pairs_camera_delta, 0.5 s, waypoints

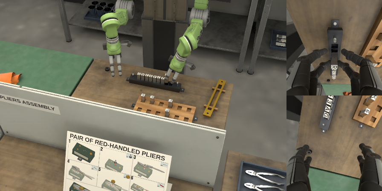R -138 -159 1804, 7 72 69, 6 69 -73, 126, tips 18 -74 147, 18 74 147, -18 74 147, -18 -74 147. L 143 -97 1842, -28 60 75, -30 68 -66, 34, tips 18 25 146, 18 -25 146, -18 -13 148, -18 14 148. Base. Camera 1330, -3 -70 -71

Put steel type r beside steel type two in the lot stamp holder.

L: position x=+1 y=+10 z=+10 rotation rx=+0.3 ry=-0.6 rz=+0.5 grip=+1 thumb thumb_x=+0 thumb_y=+0 thumb_z=+0 index index_x=+0 index_y=+1 index_z=+0 middle middle_x=+0 middle_y=+18 middle_z=-8 ring ring_x=+0 ring_y=-18 ring_z=-8 | base forward=+0 left=+0 turn_left=+0.0
